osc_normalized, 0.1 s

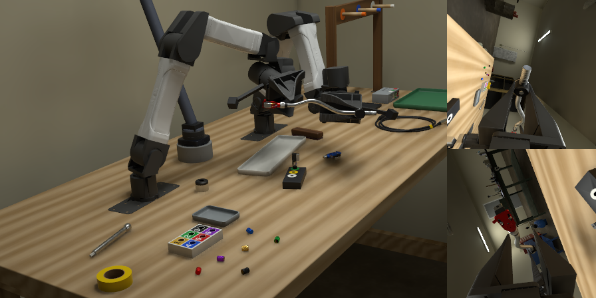R 333 -61 187, 88 -40 -27, -20 21 -96, 41. L 477 21 161, 37 -93 9, 3 11 99, 23. Camera 1006 -1376 544, -53 80 -29, 84 53 -7

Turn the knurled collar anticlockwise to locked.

[-0.016, -0.035, 0.016, 0.225, 0.153, -0.078, -0.10, 0.000, 0.000, 0.000, 0.000, 0.000, 0.000, 0.66]
